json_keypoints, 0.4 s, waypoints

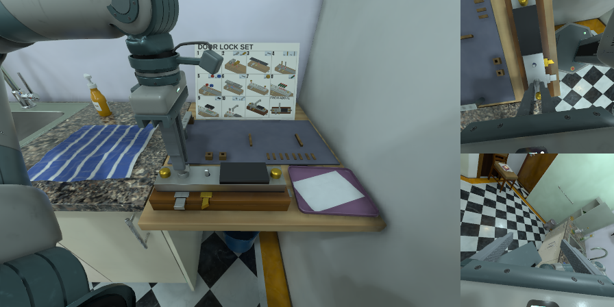R -145 -2 443, -37 78 -51, 60 62 52, 128. L 351 241 103, 0 0 -100, -93 -37 0, 15. Base. Head 22 39. Camera 132 34 350, 72 30 -63, 38 -92 0
{"right": {"points": [-101.0, -95.4, 503.7, -189.2, -47.2, 404.8, -101.0, 43.8, 481.3]}, "left": {"points": [350.7, 240.9, 223.5, 334.9, 234.4, 103.4, 367.2, 247.1, 103.5]}, "base": [0.0, 0.0, 0.000], "head": [0.391, 0.676]}

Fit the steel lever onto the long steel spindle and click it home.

{"right": {"points": [-100.7, -95.2, 503.4, -188.8, -46.9, 404.5, -100.7, 44.0, 481.1]}, "left": {"points": [402.2, 277.8, 232.2, 383.6, 258.3, 111.9, 422.9, 297.8, 112.4]}}
